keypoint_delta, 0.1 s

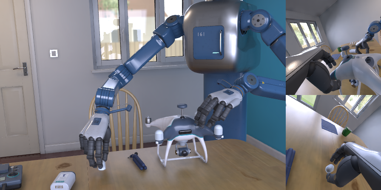R -194 494 1194, -1 100 0, -28 -1 -96, 48, tips 22 32 176, 34 101 178, 9 101 178, -14 57 94, -30 56 85. L 240 358 1203, -51 85 -13, 53 42 73, 61, tips 22 -25 176, 34 -108 178, 9 -108 178, -14 -57 93, -31 -55 84. Camera 1283, -1 18 98, 100 4 0

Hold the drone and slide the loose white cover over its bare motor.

R500500500499500496501500504t500501500i500500500m500499500r500500500l500500500 L499503499497497496502501502t500499500i500500500m499500500r500500499l501500499
